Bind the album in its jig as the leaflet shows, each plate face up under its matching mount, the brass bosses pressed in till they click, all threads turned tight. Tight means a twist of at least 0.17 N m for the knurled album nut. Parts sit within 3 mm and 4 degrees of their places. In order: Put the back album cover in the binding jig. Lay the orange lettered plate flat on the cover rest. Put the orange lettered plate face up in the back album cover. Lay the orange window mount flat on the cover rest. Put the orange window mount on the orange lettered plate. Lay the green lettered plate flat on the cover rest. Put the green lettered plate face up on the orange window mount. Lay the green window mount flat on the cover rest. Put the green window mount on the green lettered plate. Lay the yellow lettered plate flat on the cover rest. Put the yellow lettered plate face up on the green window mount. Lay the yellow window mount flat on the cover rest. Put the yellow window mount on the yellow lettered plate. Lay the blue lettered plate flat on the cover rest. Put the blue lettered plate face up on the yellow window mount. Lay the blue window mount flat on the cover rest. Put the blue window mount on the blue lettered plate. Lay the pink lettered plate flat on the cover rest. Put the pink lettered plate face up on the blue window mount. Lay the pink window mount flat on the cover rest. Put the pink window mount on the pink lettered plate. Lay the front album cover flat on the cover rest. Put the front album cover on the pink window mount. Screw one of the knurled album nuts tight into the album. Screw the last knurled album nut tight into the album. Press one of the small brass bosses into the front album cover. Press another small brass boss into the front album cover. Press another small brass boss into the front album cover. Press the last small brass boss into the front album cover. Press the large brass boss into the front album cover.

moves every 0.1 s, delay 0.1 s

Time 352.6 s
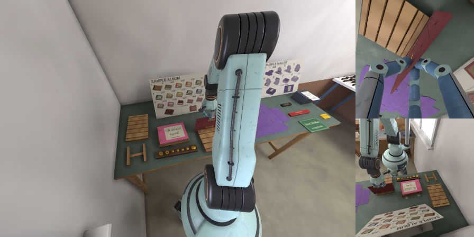C550 R551647380512599494474509596003t500487647i505504647m492504646e535523322 E457550

Rt500525484i473483474m528484476
R500494501i473483475
R500483501
R499470501
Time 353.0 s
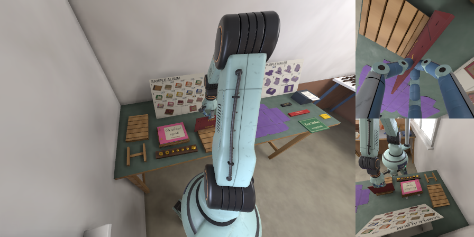C550 R551645380512599494474509596000t500489646i504504646m494504645e535522320 E457550

R499459501
R500451501
R500446502
R497444502499499499500
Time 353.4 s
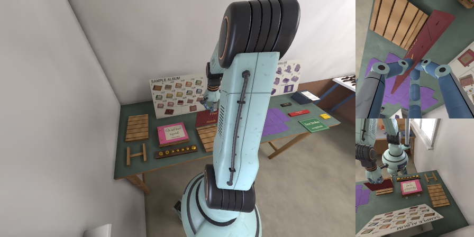C550 R551626380512599495474508596000t500489646i504504646m494504645e534516310 E457550

R494444502499497499500
R481454501498491498500
R461469500497481497500
R448483499497473496500
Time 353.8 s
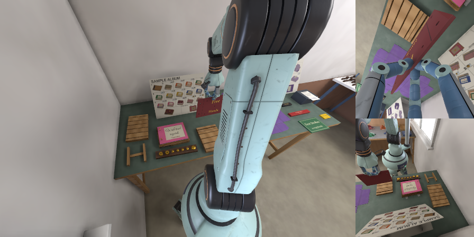C550 R544604381515599495463510593000t500489646i504504646m494504645e531513302 E457550

R444489498496471496500
R443492496495470498500
R443496493494468501500
R445499490495467504500
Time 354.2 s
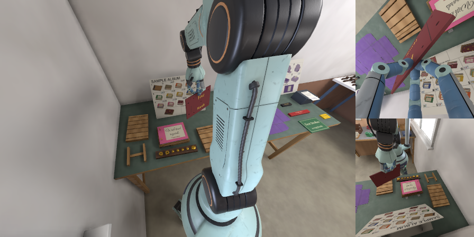C550 R523599379522598497431517571000t500489646i504504646m494504645e526513300 E457550

R446503487495466508500
R446506482496464510500
R448509480498463510500
R450513477502462507500
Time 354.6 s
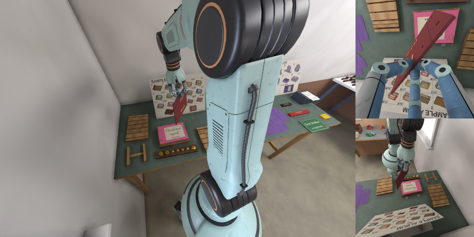C550 R496601372512599501402512517000t500489646i504504646m494504645e522512296 E457550

R452516474506462503500
R452518471509461497500
R455521469512462492500
R456524467514462489500
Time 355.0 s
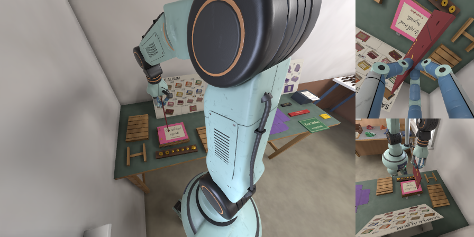C550 R474608360509598516409515461000t500489646i504504646m494504645e519511289 E457550

R459526465515462487500
R463529465515463488500
R466531464515464490500
R469533463516465492500
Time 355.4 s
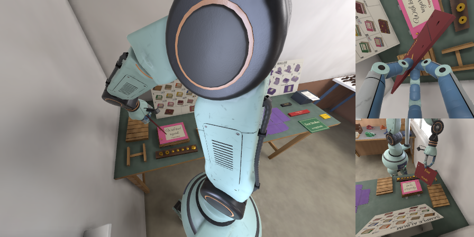C550 R459618347511591541443539428000t500489646i504504646m494504645e514512287 E457550

R473534463517466494500
R475537462519467494500
R476538462520469495500
R477539464521471495500
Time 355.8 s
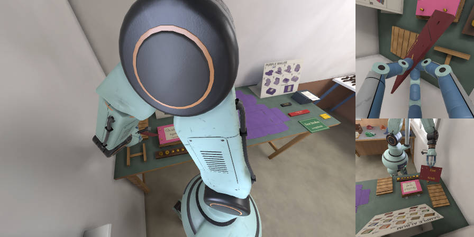C550 R446633332493576565489564424000t500489646i504504646m494504645e501515283 E457550

R480539469520476495500
R486536478515483497500
R493531489508491498500
R499521497503497499500
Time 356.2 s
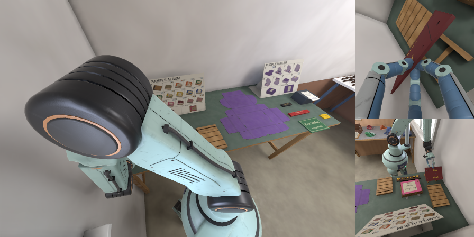C550 R437649318471557577518582446000t500489646i504504646m494504645e477529276 E457550

hold
R501501501
hold
hold
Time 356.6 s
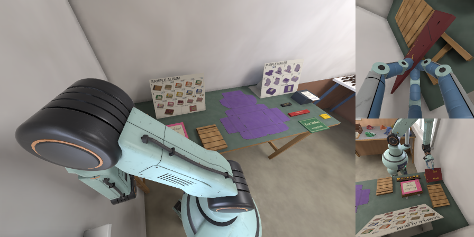C550 R437654317470555578520583449000t500489646i504504646m494504645e471535275 E457550

R502505496501500501500t500520488i477485480m523486482
R504511491t500517490i481487484m519488485
R504515489t500515492i483488487m517489488
R504516490t500514493i484489488m516490489
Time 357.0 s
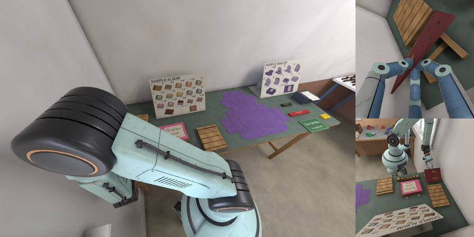C550 R438658314469554578520584449000t500489646i505504646m494504645e468539273 E457550

R504516492t500513493i486490489m514491490
R503517492t500513494i486491490m514492491
R502518493t500512494i487491490m513492491
R502518494i487491491m512492492
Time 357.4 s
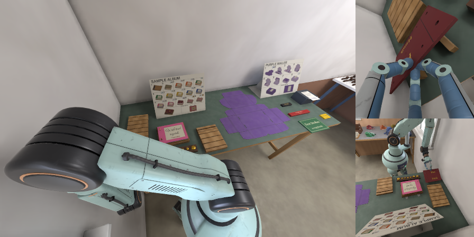C550 R439666311469554578519584450001t500489646i505505646m494505645e462546269 E457550

R502519495t500511495i488491491
R502519496t500510495
R501517498
R501515498
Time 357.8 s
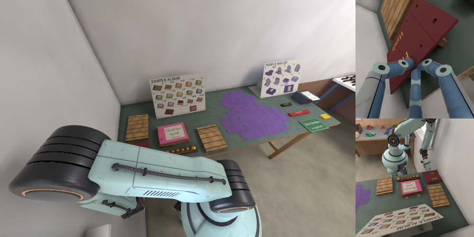C550 R440674309469554578519584450002t500490645i505506647m494506646e457554267 E457550

R501509499t500508496i489491492m510491493
Rt500504499i495493496m504494497
hold
hold
Rt500503499i496494496m503494497
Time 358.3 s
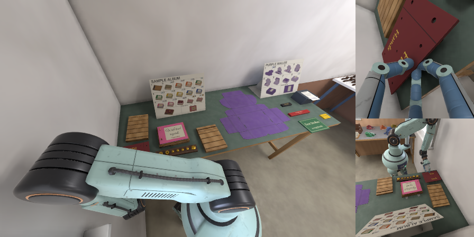C550 R440676309469554578519584450004t500489646i506507647m493507647e455556267 E457550

Rt500497500i503498498m497498498
Rt500490501i511502499m490502500
Rt500489501i513504500m488504500
Rt500490501i513505501m488504501
Rt500496500i509504500m494503500
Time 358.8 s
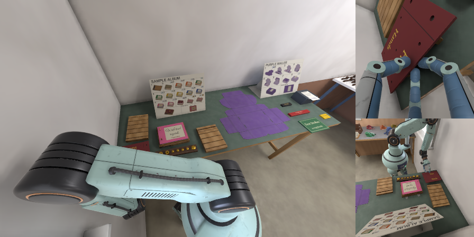C550 R440676309469554578520584450018t500481646i514509646m486509646e455556267 E457550

Rt500499500
Ri501500500
R501501496i498499500
R504503490
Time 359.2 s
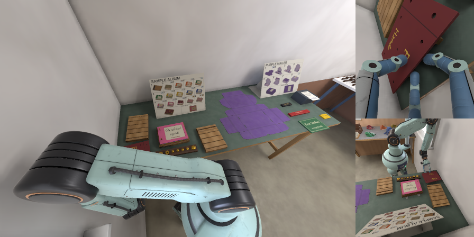C550 R440676309469554578520584449031t500477647i522512646m480511646e455556266 E457550

R506499486
R506490485
R504483488
R502481493
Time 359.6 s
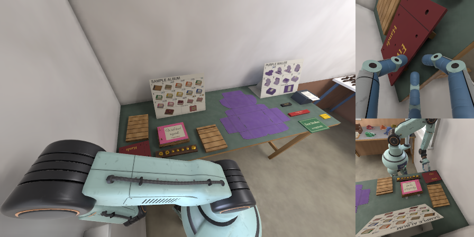C550 R443673303469554578520584450030t500477647i520511646m480512646e458552261 E457550

R501485497
hold
R500499500
hold
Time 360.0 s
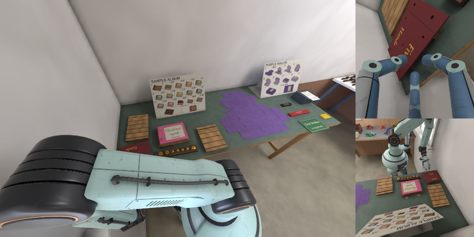C550 R443669302469554578520584449030t500477647i520511646m480512646e460548260 E457550

hold
R500497502495506507500t500488500i511506500m489506500
R499493505489512515500t500476500i521512500m479512500
R498490509483519521500t500466500i530517500m470517500
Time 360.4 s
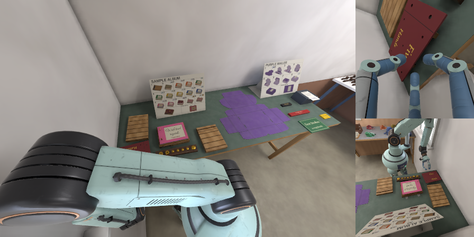C550 R443667303470557576506581442050t500466647i528516647m472516647e463545263 E457550

R499487511478526526500t500463500i533519500m467519500
R498485512477529528500t500463499i532519500m468518500
R498485512477531527500t500467493i534520491m466520491
R498486512477533526500t500469486i532519484m468518484
